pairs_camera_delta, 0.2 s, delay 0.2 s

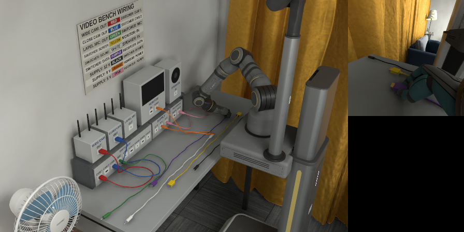R 279 -4 2245, 33 36 87, 86 26 -43, 4, tips 14 28 104, 14 52 105, 5 37 58. Base. Camera 1174, 0 -85 -52

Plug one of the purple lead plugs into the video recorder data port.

position x=+6 y=-22 z=+4 rotation rx=+0.0 ry=-0.9 rz=-0.5 grip=-4 thumb thumb_x=+1 thumb_y=+11 thumb_z=-3 index index_x=+1 index_y=-11 index_z=-4 middle middle_x=+0 middle_y=+0 middle_z=-4 | base forward=+0 left=+0 turn_left=+0.0
